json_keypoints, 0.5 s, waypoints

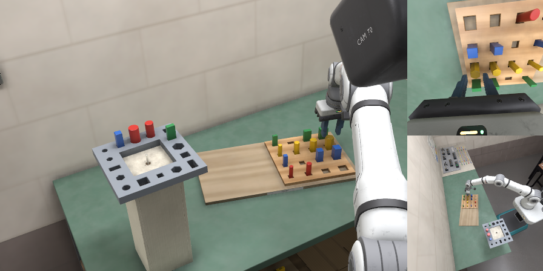R 648 -483 865, 16 -7 -98, 39 92 0, 36. Camera -229 483 1738, 72 -41 -56, -54 -84 -7
{"arm": {"points": [629.0, -474.5, 982.6, 637.4, -508.7, 864.6, 659.4, -457.2, 864.5]}}

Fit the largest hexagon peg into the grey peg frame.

{"arm": {"points": [630.9, -474.2, 955.0, 639.6, -508.3, 836.9, 661.1, -456.6, 836.9]}}
